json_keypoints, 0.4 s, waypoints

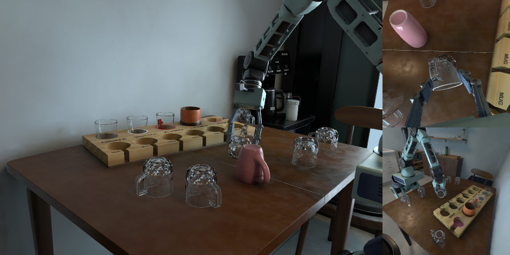R 496 13 51, -12 38 -92, 95 31 0, 74. Camera -81 898 373, 65 -71 -26, -73 -68 2
{"arm": {"points": [510.5, -33.2, 161.2, 451.3, -2.0, 51.1, 540.7, 27.1, 51.4]}}

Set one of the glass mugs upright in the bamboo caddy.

{"arm": {"points": [502.7, 14.3, 198.1, 462.7, 0.6, 78.1, 542.1, 28.7, 78.0]}}
